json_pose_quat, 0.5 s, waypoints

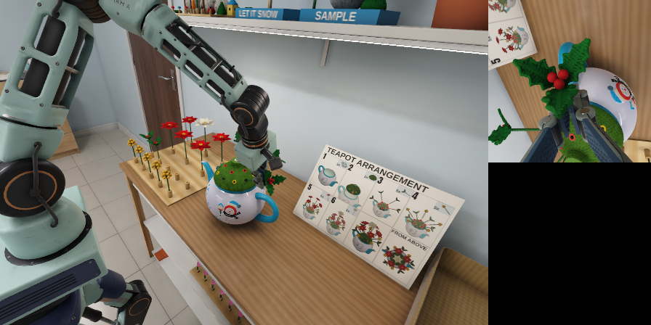R 533 -116 247, 33 14 -93, -93 -12 -35, 2. Base. Camera 136 -513 666, 54 65 -53, 78 -62 4
{"arm": {"position": [0.533, -0.116, 0.247], "rotation": [0.165, -0.745, 0.641, -0.082], "gripper": 0.002}, "base": [0.000, 0.000, 0.000]}

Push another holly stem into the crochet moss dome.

{"arm": {"position": [0.532, -0.110, 0.244], "rotation": [0.163, -0.746, 0.641, -0.084], "gripper": 0.000}}
